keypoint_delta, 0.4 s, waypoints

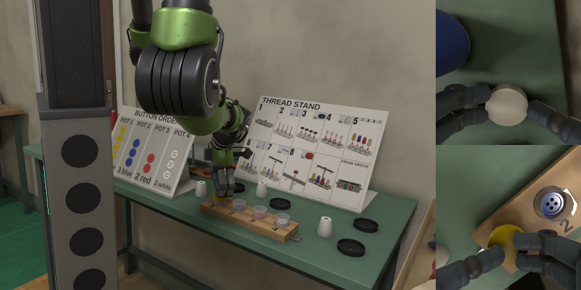R 20 389 880, 1 100 -4, 31 -4 -95, 8, tips 0 -12 126, 12 13 129, -12 13 129. L -183 428 1518, -4 100 -2, 84 4 54, 34, tips 0 26 129, 12 -24 130, -12 -26 130. Base. Camera 429, 1 27 96, 100 -3 0

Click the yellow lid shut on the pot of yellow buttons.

R500473500487501538512497461t500478504i500520503m500520503 L500503499487499491512499507t500496499i500504499m500504499 B500500500
